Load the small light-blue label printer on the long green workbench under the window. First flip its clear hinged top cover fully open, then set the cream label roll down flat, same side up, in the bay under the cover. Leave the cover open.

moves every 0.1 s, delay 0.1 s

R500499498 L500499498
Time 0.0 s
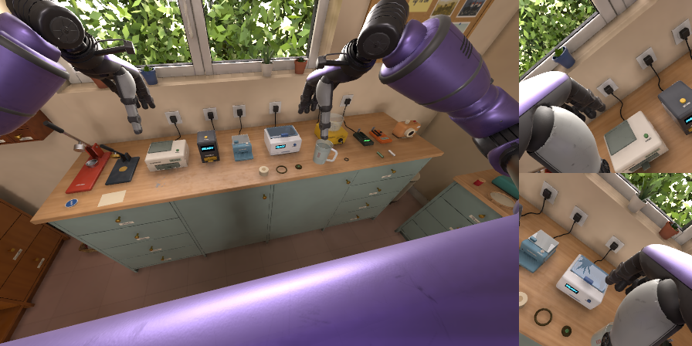C546 R552592410501600500478500598168t526482716i537682718m507683719r478684713l451681680e666568340 L383587411500600500522500403168t526519716i537318718m507317719r478316713l451319680e326573292

R500499498 Lt512493502i501494498m500498500
Lt564454501i503474488m500484498r499493498l499499499
Lt600402476i507449470m500460492r498479493l495492495
Lt584361441i508443458m501441479r494449475l489482487
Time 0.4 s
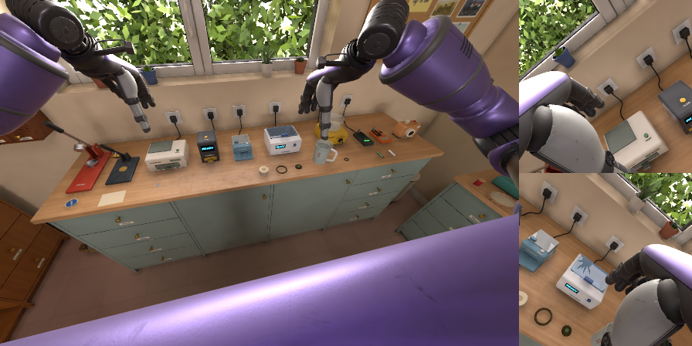C546 R552592410500600500478500597168t526482716i537682718m507683719r478684713l451681680e666568340 L383587411500600500522500403161t572492720i539302712m507306718r478311712l451321681e326574292

Lt513354419i506462468m501439465r493450471l482468473
Lt467398438i503486486m501467477r494461470l484472474
Lt467454473i501493492m500483485r497484486l490484483
Lt484489496i501499498m500497497
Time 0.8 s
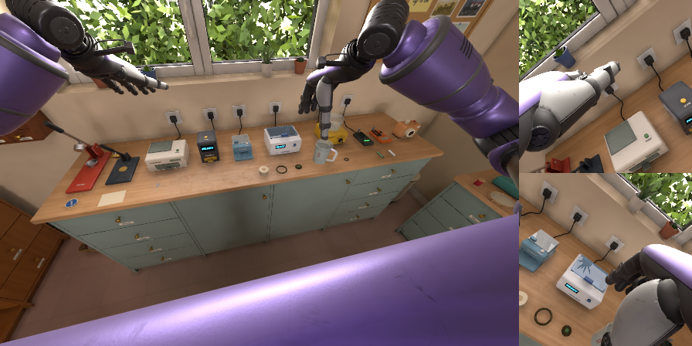C546 R552592410500600500478500597168t526482716i537682718m507683719r478684713l451681680e666568340 L383587411500600500523500403053t609326634i546253675m508240686r470253678l433290657e326574292

Lt495508512i502514513m500549530r501521517l499502501
Lt487521524i504534529m500647525r506604537l505543523
Lt473531527i504543532m501682452r511670487l520616509
Lt461529519i503531520m502626400r511647412l528636451
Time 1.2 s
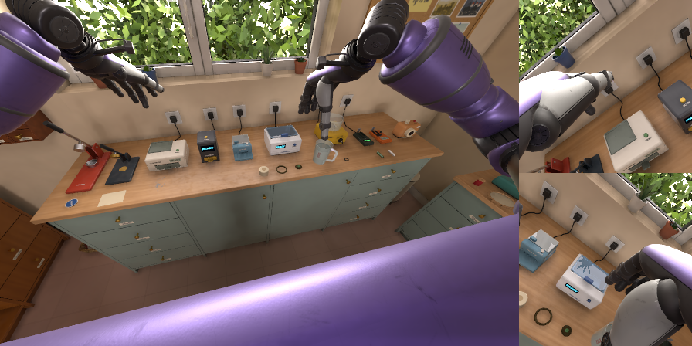C546 R552592410500600500478500597168t526482716i537682718m507683719r478684713l451681680e666568340 L383587411500600499522499403000t593337652i550276695m508350719r474325711l436321678e326573292

Lt470520509i501518509m501541418r505569396l519587418
Lt485508501i499512505l511521434
Lt498504501m500500488l504498474
Lt500503501m500498491r500499496l501497494
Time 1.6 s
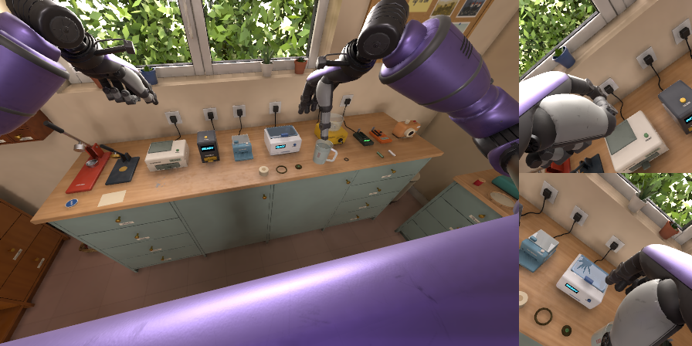C546 R552592410500600500478500597168t526482716i537682718m507683719r478684713l451681680e666568340 L383587411499600500523500403000t558361665i551305711m509432620r482435605l461436600e326573293

R500499499i499500500m500497500 Lt500503501l501499497
Ri496500500m500466497r500482502l500496502 Lt499501500
Ri493500499m501423474r501428488l503461511
Ri492500499m503407433r503398448l510407492
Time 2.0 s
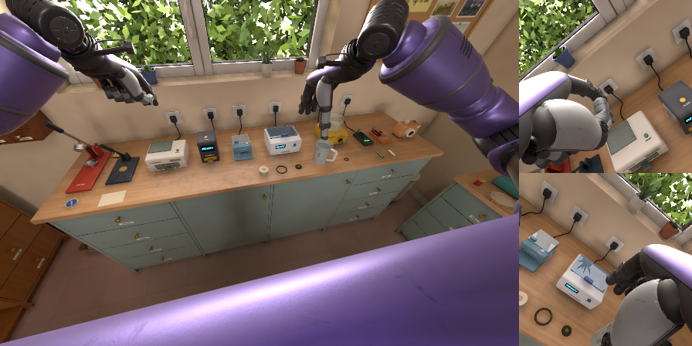C546 R552592410500600500478500597162t526482716i534682718m507659718r478670714l451677682e666568340 L383587411500600500522500403000t558363666i550307712m509430612r482434603l462434596e326573292

Ri494501499m503436426r504416408l513396443
Rm503475450r503464422l508437421
Ri499500500m501494481r501494460l502485440
Rm501499489l500501479
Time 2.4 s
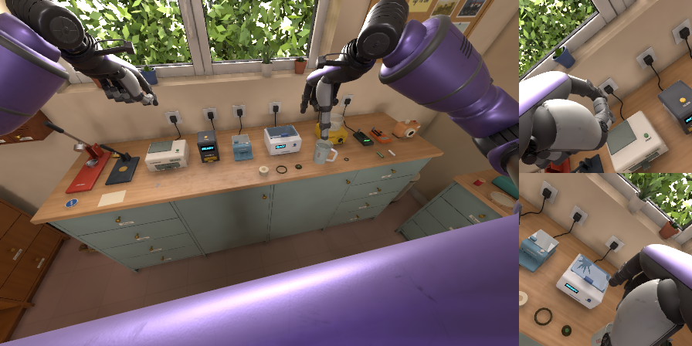C546 R552592410501600500478500598122t526481716i527683717m511577639r482570621l463565620e666568340 L383587411500600500522500403000t557363666i550307712m509430612r482434603l462434596e326573292

Rm500500492r501501497l502500496
Rl501500497
Rl501500497
Rl501501497
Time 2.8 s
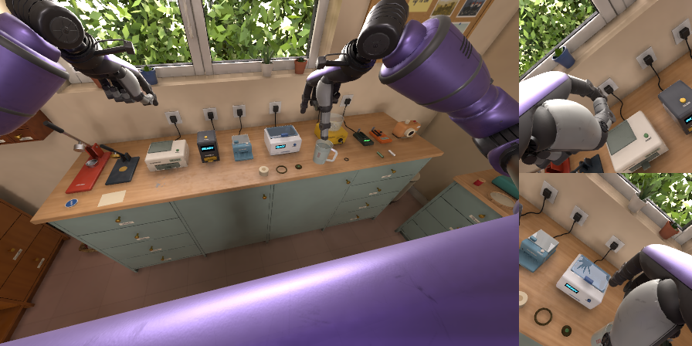C546 R552592410500600500478500597122t526481716i527683717m511576630r483571616l463567608e666568340 L383587411500600500522500403000t557363666i550307712m509430612r482434603l462434596e326573292

Rl500501498
Rl500501498
hold
hold
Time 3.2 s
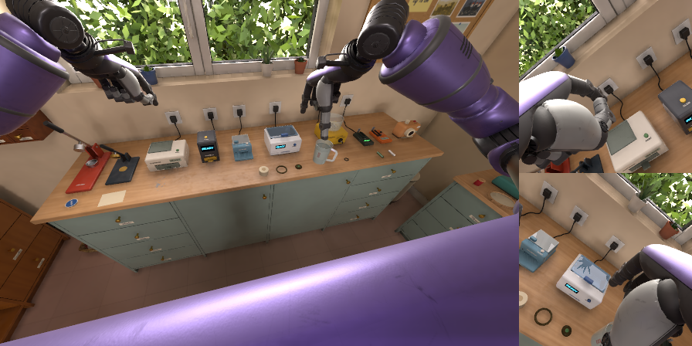C546 R552592410500600500478500597122t526481716i527683717m511576630r483571616l463568605e666568340 L383587411500600500522500403000t557363666i550307712m509430612r482434603l462434596e326573292

hold
R494502502t500508501i500485502 L505503498501501500500
R487505506t500512501i500481502 L511508498502503500500
R477510512501500500500t500513501i500484501 L517515498502504500500
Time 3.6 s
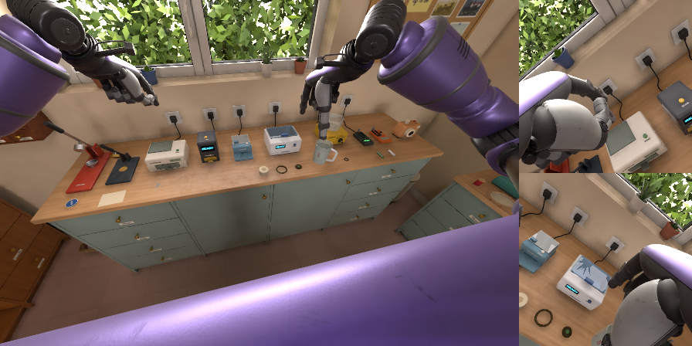C546 R550593411500600500478500597111t526487717i527672719m511576630r483571616l463568605e665568341 L385588411500600501521501402000t557363666i550307712m509430612r482434603l462434596e326574292

R470513516502500500500t500513500i500488500 L522520498503506500500
R464516518502500500500t500513500i500488500 L529525497503508499500
R461517520503500501500t500512500i500488500 L534528497504509499500
R460517521t500513500i500488500 L536530497505509499500
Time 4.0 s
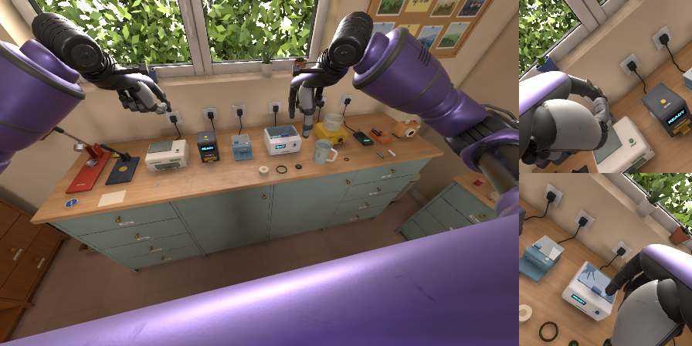C546 R535600420500600500478500597082t526506718i527652719m511576630r483571616l463568605e651573350 L397599411500600506510506401000t557363666i550307712m509430612r482434603l462434596e327583291

R460517521503500501500t500512500i500488500 L536531497505509499500
R460517521504500501500t500511500i500488500e463511517 L536531496505510498500
R460517521t500511500i500488500 L536532496504510498500
R460517521505500502500t500511500i500488495 L536532496504509498500e509524497
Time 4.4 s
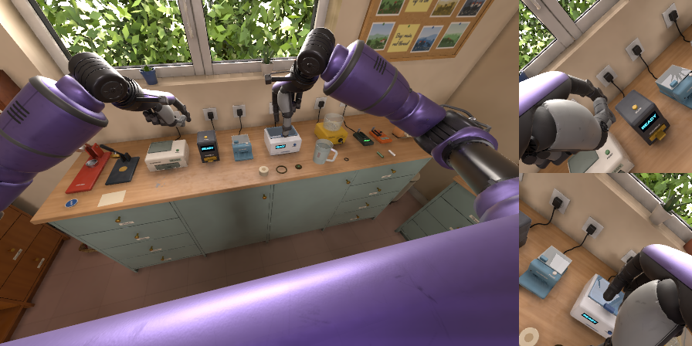C546 R520607428501600501477499597062t526519718i527638719m511576630r483571616l463568605e639575356 L410611410501599512498512401000t557363666i550307712m509430612r482434603l462434596e329591289

R460517521t500510500i500488488 L536531497505509498500
R460518520505500502500t500509499i502488481 L536531497505510499500
R460517520t500510492i502490485 L536531497505510498500
R460517521505500502500t500510487i501497492 L535531497505509498500
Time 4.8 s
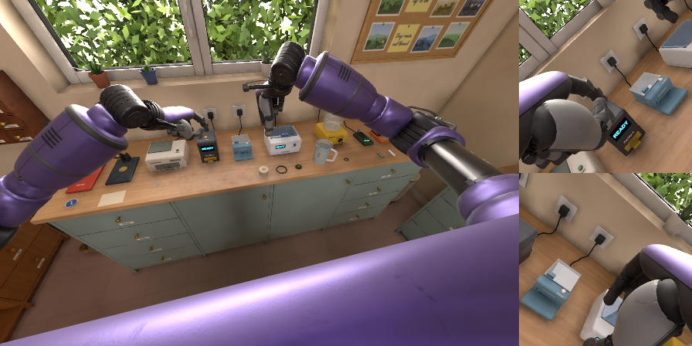C546 R503615438501600503477497597040t526532717i528620702m511576630r483571616l463568605e624579361 L426625410504598518484518403000t557363666i550307712m509430612r482434603l462434596e331600287

R461517522t501508486i500497497 L535532497505509498500
R460517521505500503500t501507488i500497499e462510506 L535532497506509498500
R460517521t501508496i500497499e461509505 L533533498505509498500e512522496
R460517520505501503500t500506502i501492498m500500496r500500496l500501496e460510503 L527531501504507498500e512518497
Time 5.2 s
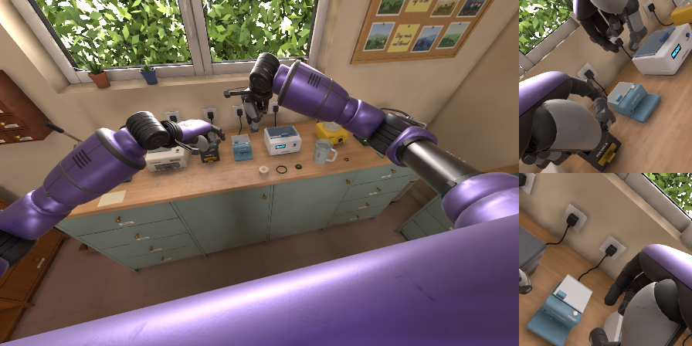C546 R486623448500600504477496597026t528544700i529616698m511576630r483571616l463568605e607581365 L441639410507597523471525407000t557363666i550307712m509430612r482434603l462434596e336610285

R462518520506501503500t500499501i500499500m500500501r500499500l500501500 L520529506504505498500
R468521518t501500496i500499500m500500501r500500501l501500500 L514528507503504498500
R475524516505500502500t501506493i501494498m500501499r499500499l501500499 L509528509
R482525512t501502496i500500501m500501501r500500501l501500500 L505526510501501499500
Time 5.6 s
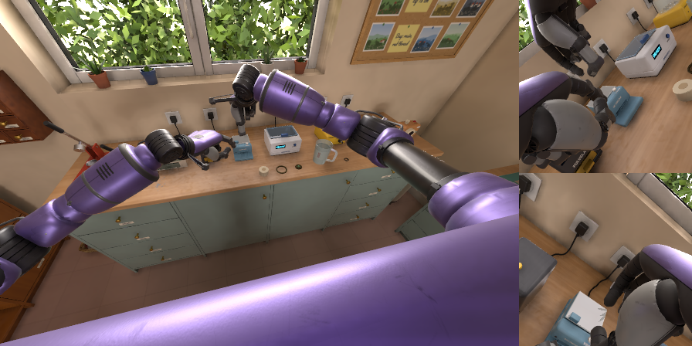C546 R471632457499600506477494597022t528546699i529614697m511575629r483570615l463568604e591583366 L449652413510596526464528411000t557363666i550307712m509430612r482434603l462434596e340617284

R489526509t501504497i500499500m500500501r499500500 L504526511501501499500
R495527507t500499500i499504502m500500503r500500502 L502524513
R498528505i499502500l500500501e493516495 L501525512
R500525504e493513496 L500521510
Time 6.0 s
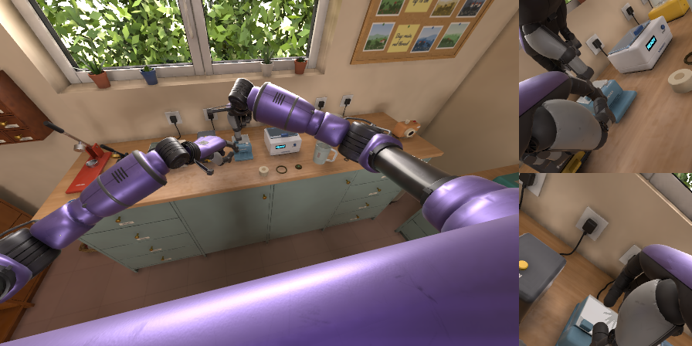C546 R466644461499600508477492597018t529550695i529614698m511576630r483570615l463568604e585588365 L451663418511596526463528411000t557363666i550307712m509430612r482434603l462434596e344621284

R501518503e492510497 L500516508
R501509500 L500506505
L499501500
hold
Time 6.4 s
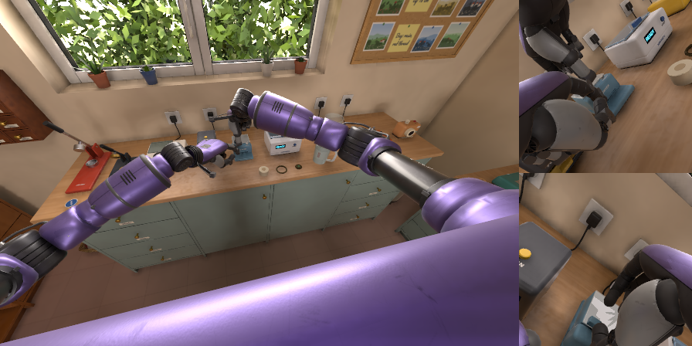C546 R465651462498600510477490597020t529549696i529615698m511576630r483570616l463568605e585591364 L452669422511596526463528411000t557363666i550307712m509430612r482434603l462434596e346624284

hold
hold
hold
R500498498
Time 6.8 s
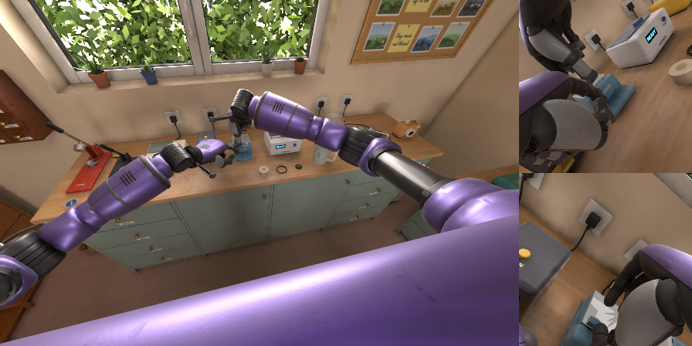C546 R466651462498599510478490597020t529549696i529615698m511576630r483570616l463568605e586592364 L451669421511596527464529411000t557363666i550307712m509430612r482434603l462434596e346624283

R500497497 L501498498
hold
hold
hold
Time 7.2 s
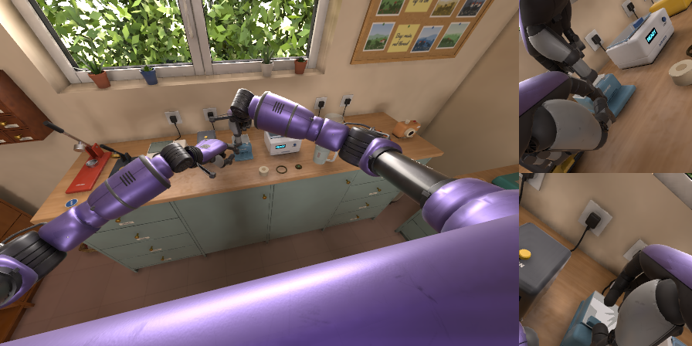C546 R466650462498599510478490597020t529549696i529615698m511576630r483570616l463568605e586592364 L451669421511596527464529411000t557363666i550307712m509430612r482434603l462434596e346624283

R500499499
R500500499 L500500499
R500501499 L500502500
R500503499 L500503500
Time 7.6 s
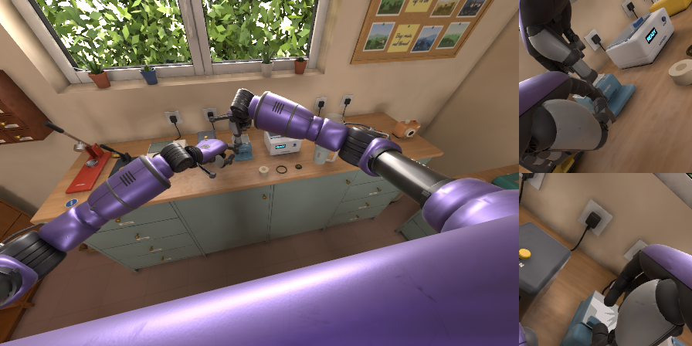C546 R466651462498599510478490597020t529549696i529615698m511576630r483570616l463568605e586592364 L451669422511596527464529411000t557363666i550307712m509430612r482434603l462434596e346624283

R500504500 L500504500
R500504500 L500503500
R500504500 L500503499
R500504499 L500503499
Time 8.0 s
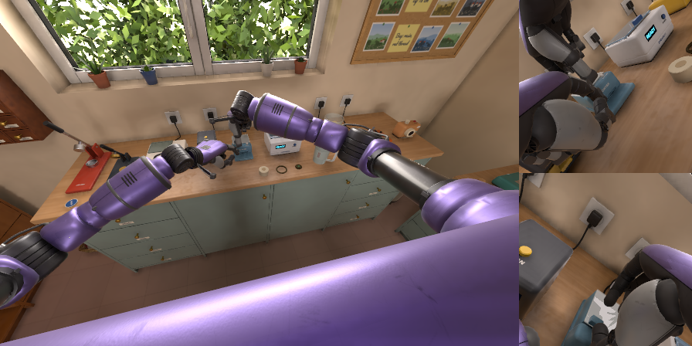C546 R465653463498599510478490597020t529549696i529615698m511576630r483570616l463568605e585592364 L451671422511596527464529411000t557363666i550307712m509430612r482434603l462434596e347625283

R501504499 L500503499
R500504499 L501503499
R500504498 L501503499
R500504498 L501503499
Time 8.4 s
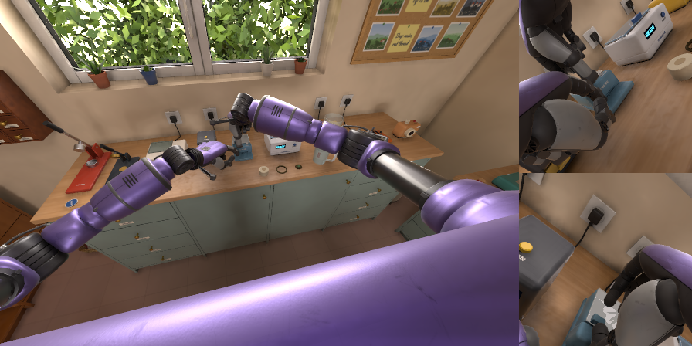C546 R465655463498599510478490597020t529549696i529615698m511576630r483570616l463568605e585593363 L451673422511596527464529411000t557363666i550307712m509430612r482434603l462434596e347625283

R501499498 L500499499
hold
hold
hold
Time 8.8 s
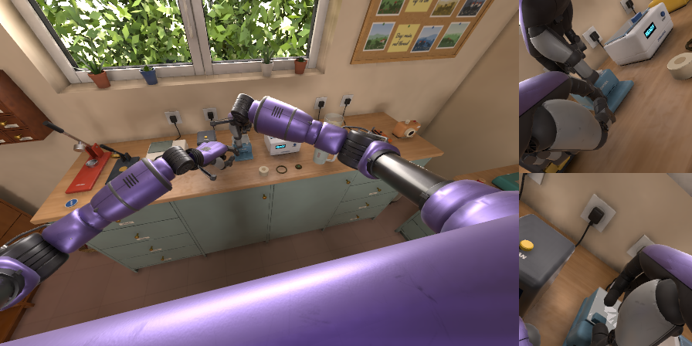C546 R466655463498599510478490597020t529549696i529615698m511576630r483570616l463568605e585594363 L451673422511596527464529411000t557363666i550307712m509430612r482434603l462434596e347626282

hold
R500499499
hold
L500505497499500501500
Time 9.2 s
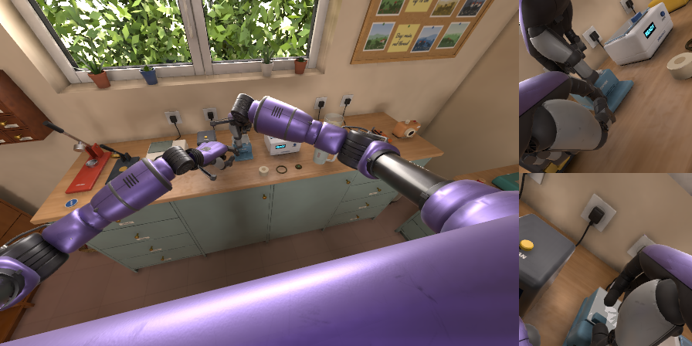C546 R466655463498599510478490597020t529549696i529615698m511576630r483570616l463568605e585594363 L451673422511596527464529411000t557363666i550307712m509430612r482434603l462434596e347626282

R500499498 L499515495495500503500
L498521494493499504500
R500500498 L497525495491499504500
R499501499 L497528497490500505500
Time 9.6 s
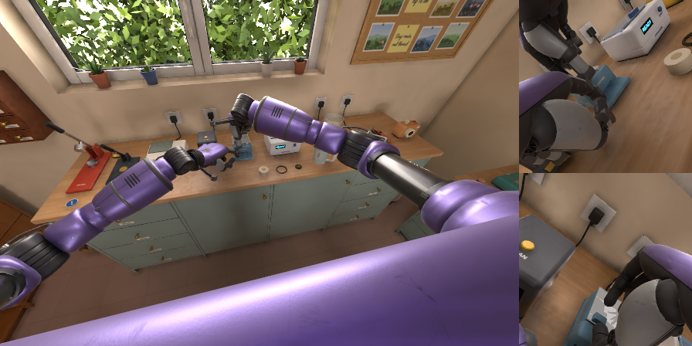C546 R465655463498599510478489597020t529549696i529615698m511576630r483570616l463568605e585594364 L451676422510596524464526411000t557363666i550300709m509430612r482434603l462434596e348626283

R499502500 L497529499489500506500i501506503
R500502504 L498529499i501507504
R499501508 L499527499
R498500510 L500526499487499508500i501511506
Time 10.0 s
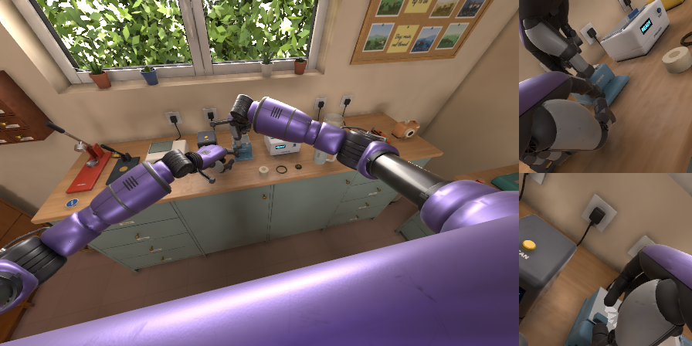C546 R465655464498599510478490597020t529549696i529615698m511576630r483570616l463568605e585594364 L450677421512596526464528411000t557363666i551296707m509430612r482434603l462434596e346627282

R498500510 L501524499i500515507
R499499510 L501524498i500517507
R499499510t501505499 L502524499i500518508
R500498508t501508498 Li501520509
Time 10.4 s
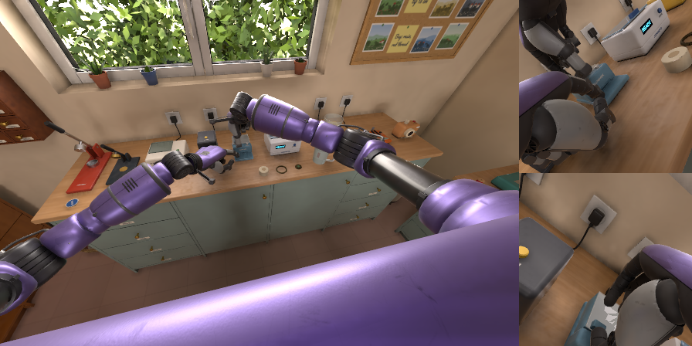C546 R464655467498600509477491597028t528541697i529615698m511576630r483570616l463568605e581593364 L450677420513596525465528411000t557363666i551294707m509430612r482434603l462434596e346628281

R500498506t501512498 Li501522509
R500497506t502515497 Li500524510
R500495506t502517496 Li500526510
R500494506501501500500t502519495 Li500528510
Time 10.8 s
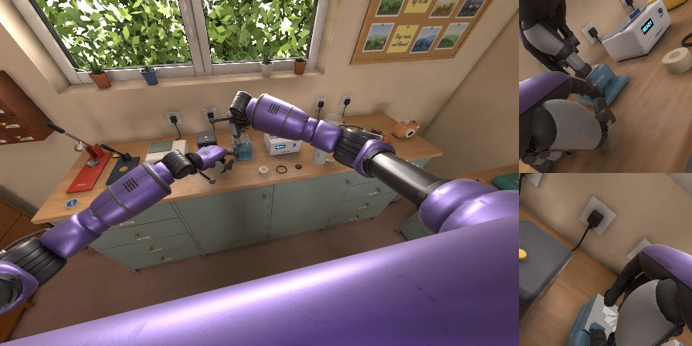C546 R464654468498599510477490597030t528539698i529615698m511576630r483570616l463568605e581593364 L450677421513596526465528411000t557363666i551296708m509430612r482434603l462434596e346628281

R500493507t502521495 Li500530511
R500491507t502523494 Li499531511
R500488506t502524493 Li499533511
R501486504t503526492 L499527498i499534511
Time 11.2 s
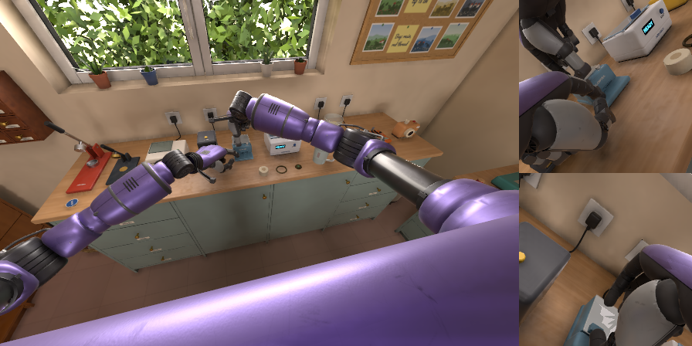C546 R464653468498599511478489597029t529540699i529615698m511576630r483570616l463568605e581593364 L450676421513596526465529411000t557363666i551298709m509430612r482434603l462434596e347628281

R501485502t502527491 L499527499i499536511
R501483499t502523492 L499526499487501509500i498537511
R501487490t499492502 L499524499488501509500i497538510
R502492487t498485505e497497501 L499521498490501508500i497538510
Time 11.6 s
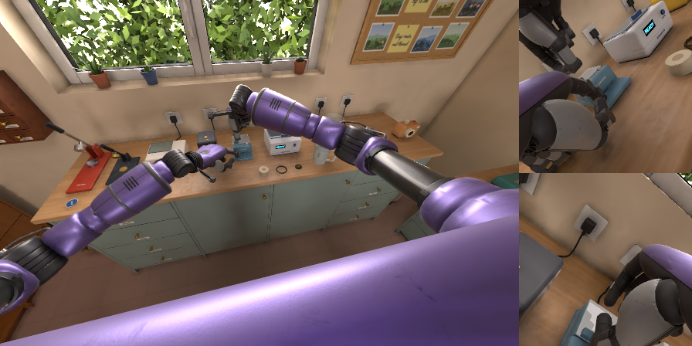C546 R464647467497599511478489597003t531566690i529615698m511576630r483570616l463568605e582591365 L451676422513596526465529411000t557363666i552303711m509430612r482434603l462434596e347627281

R503498488t499486505 L499517497491500507500i497538509
R503507491 L499513496493500507500i497537509
R501515494 L499510496494501506500i496536508
R500518502t500499500 L499510496
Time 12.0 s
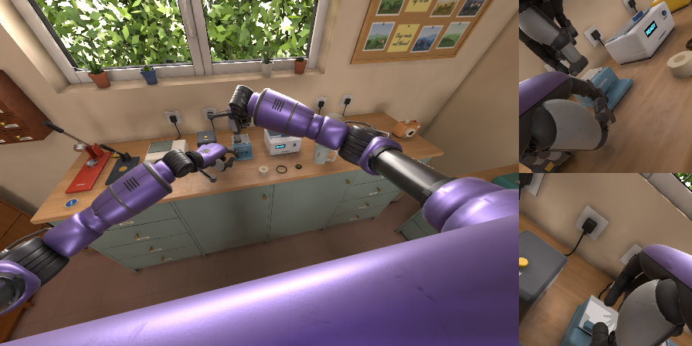C546 R465647462497599512478488597019t529550696i529615698m511576630r483570616l463568605e585591364 L451674422513595528466530411000t557363666i552312713m509430612r482434603l462434596e347628281

R497516511 Li496529506
R496505518501500501500 L498513496
R496492520503500501500 Li496523505
R496481519505500501500 Li496521505
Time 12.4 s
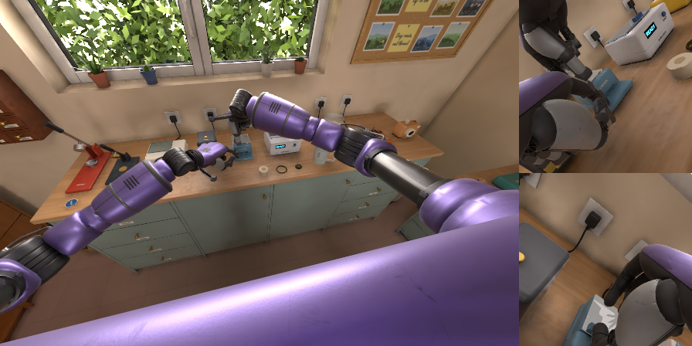C546 R464652468498599510478489597020t529549695i529615698m511576630r483570616l463568605e582592364 L451674422512595527465530411000t557363666i551317715m509430612r482434603l462434596e348627282

R496475517507500502500e485489503 Li497520505
R496475517508500502500
R496477519509500502500 L498514495494500504500i497519505
R496482520509500502500 Li497518505
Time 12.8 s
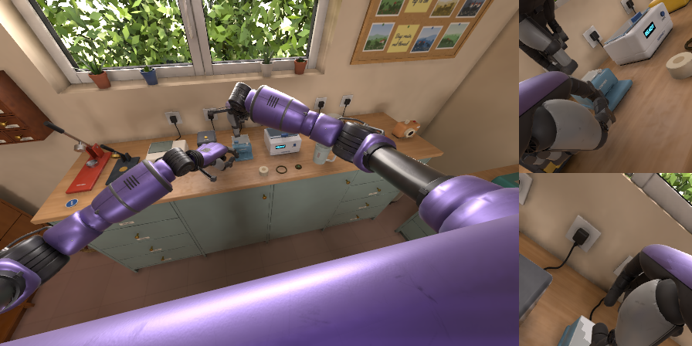C546 R462643477496598518478481596020t529549696i529615698m511576630r483570616l463568605e579588365 L451674422512596527464530411000t557363666i550315715m509430612r482434603l462434596e347627282

R495486520509500502500 Li498516504
R496491517508500503500 Li498515504
R497494513506500502500 Li498514504
R498497509505501502500 Li499513504
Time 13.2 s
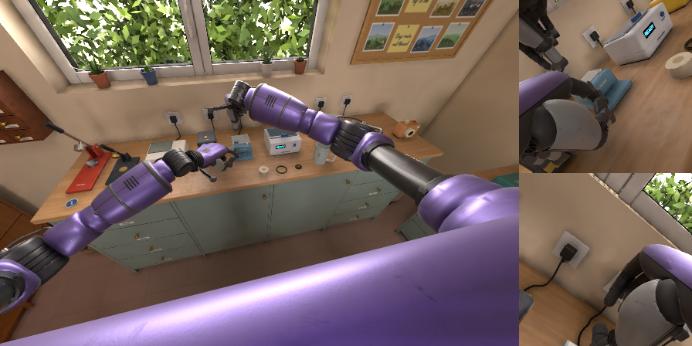C546 R460637485494596528478472593020t529549696i529615698m511576630r483570616l463568605e577587365 L451674422512595527464530411000t557363666i549314714m509430612r482434603l462434596e347627281

R498498508505501501500 Li499512504
R499499505 L498513497i499511503
R500499502502500501500 Li499510503
Li499510503
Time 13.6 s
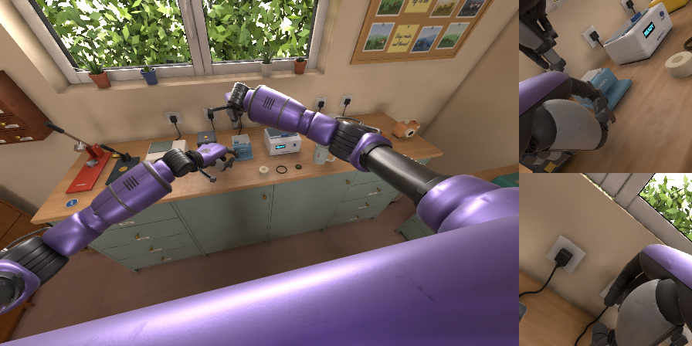C546 R459636489493595532479467592020t529549696i529615698m511576630r483570616l463568605e576587365 L451674422512595527464530411000t557363666i550312714m509430612r482434603l462434596e347627281

Li499509503
Li499508503
Li499508502
Li499507502
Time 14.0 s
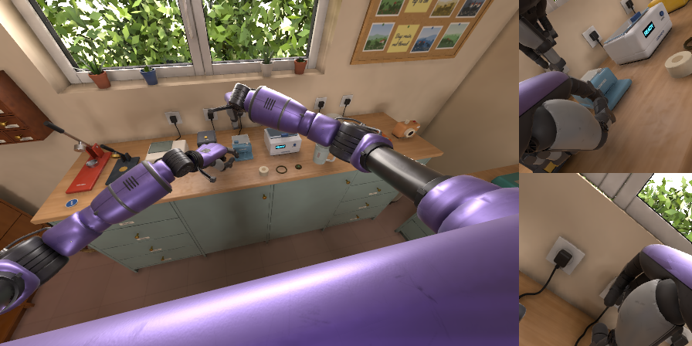C546 R459636489492594533479467592020t529549696i529615698m511576630r483570616l463568605e577588365 L451674422512596527464530411000t557363666i550311714m509430612r482434603l462434596e347627281

hold
R500500498 Li500507502
R502501492498500499500 Li500506502
R504503485496500499500e492497501
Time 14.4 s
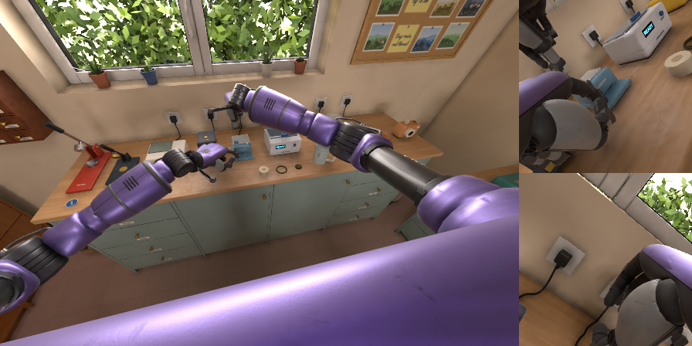C546 R459637488493594532479467592020t529549696i529615698m511576630r483570616l463568605e577588365 L451675422512596527464529411000t557363666i550310713m509430612r482434603l462434596e347627281

R506505475493500498500e498497500 Li499506503
R508507466490499498500 Li499505502
R509508460488499497500
R510510461488499497500
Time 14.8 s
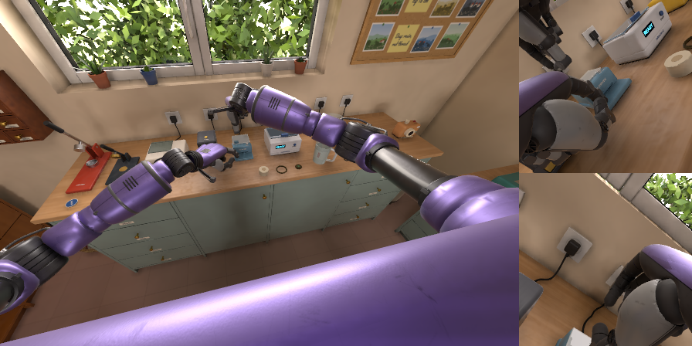C546 R462639476494597524479476595020t529549696i529615698m511576630r483570616l463568605e582588365 L451675421512596527464529411000t557363666i550309713m509430612r482434603l462434596e347627281

R507515469489499497500 Li500505502
R505522479491500497500e488502499 Li500504502
R502527489493500498500
R501527496
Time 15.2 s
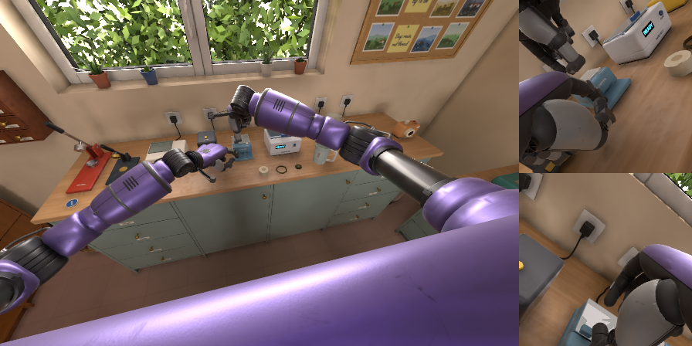C546 R465646464497599513478487597020t529549696i529615698m511576630r483570616l463568605e586591365 L451675421512596527464529411000t557363666i550309713m509430612r482434603l462434596e347627281

R500523498 Li500504502
R500516499
R501511499 Li500503501
R501509499
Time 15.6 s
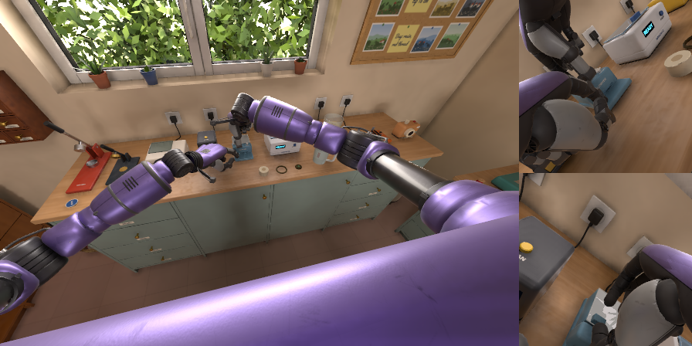C546 R465655463497599510477490597020t529549696i529615698m511576630r483570616l463568605e585594363 L451675421512596527464530411000t557363666i550309713m509430612r482434603l462434596e347627281

hold
R500501500
hold
Li500503501
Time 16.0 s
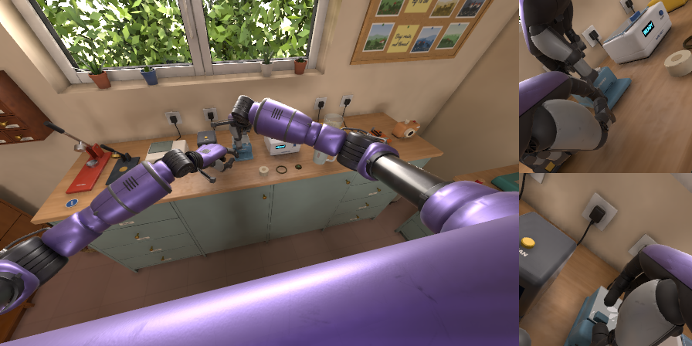C546 R465657463497599510477490597020t529549695i529615698m511576630r483570616l463568605e585596363 L451675421512596527464529411000t557363666i550308713m509430612r482434603l462434596e347627281

L501511500
L501514501
Rt500500501 L501517501493499505500
L500524500490499506500i500502501
